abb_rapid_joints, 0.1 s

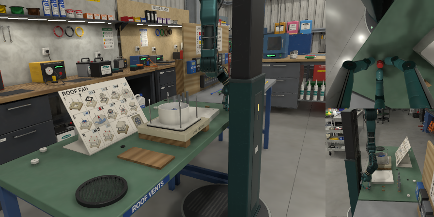R joints 77 -14 95 -40 -84 -84, 59 -216 817, 0 0 -100, 98 22 0, 28, tips 0 -22 153, 19 11 153, -19 11 152. Torso joints 825. Base. Camera -502 1217 1233, 59 -77 -26, -80 -59 -6
MoveAbsJ [76.6,-13.7,95.4,-40.2,-84.2,-84.2], vmax, fine, tool0;
g_MoveTo 28.2;
Set_thumb [0.0,-22.2,152.7];
Set_index [19.5,11.2,152.5];
Set_middle [-19.4,11.2,152.2];
Set_torso [825.4];
Set_base [0.0,0.0,0.0];

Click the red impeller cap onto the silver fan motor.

g_MoveTo 11.5;
Set_thumb [0.0,-16.2,150.7];
Set_index [12.5,7.2,149.5];
Set_middle [-12.5,7.2,150.2];
